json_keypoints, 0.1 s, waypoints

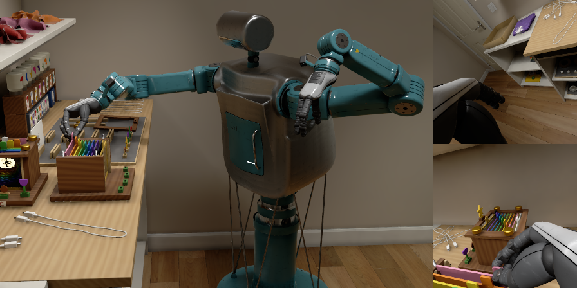R 723 -90 150, 42 63 -66, 84 -54 2, 0, tips 15 41 124, 24 53 125, 6 54 125. L 297 469 246, 0 0 -100, -91 -42 0, 96, tips 15 12 123, 21 -106 124, 4 -106 125. Base. Camera 1284 1536 638, -53 -80 -30, -84 55 1
{"right": {"points": [673.2, -165.5, 228.9, 714.8, -84.8, 149.9, 731.6, -95.7, 150.2], "thumb": [15.0, 41.0, 124.0], "index": [24.1, 53.4, 125.3], "middle": [6.2, 54.1, 124.8]}, "left": {"points": [297.1, 469.6, 365.8, 244.4, 444.8, 245.9, 349.5, 493.8, 245.7], "thumb": [15.2, 12.0, 123.1], "index": [21.2, -105.7, 124.2], "middle": [4.1, -106.2, 125.3]}, "base": [0.0, 0.0, 0.000]}

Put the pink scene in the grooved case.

{"right": {"points": [673.6, -165.5, 221.2, 714.8, -84.9, 141.8, 731.7, -95.6, 142.3], "thumb": [15.0, 42.4, 123.5], "index": [23.6, 52.9, 124.8], "middle": [6.3, 53.6, 124.3]}, "left": {"points": [296.0, 469.2, 364.9, 242.9, 445.5, 245.0, 348.6, 493.3, 244.9]}, "base": [-0.1, -0.1, 0.000]}
